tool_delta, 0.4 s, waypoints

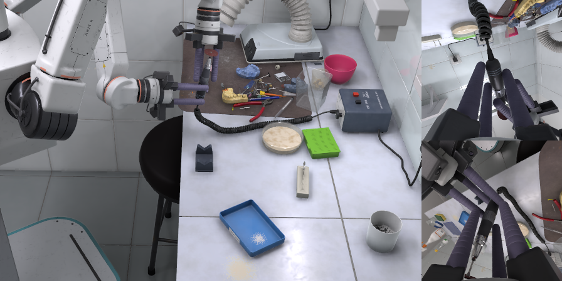R 5 956 1426, -6 92 -39, -37 34 87, 44. L 1 995 1408, 94 20 29, -29 -2 96, 38. Camera 1153, 2 64 77, 100 -3 0

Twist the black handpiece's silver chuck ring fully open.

R502502498500500500482 L500500499500501499491
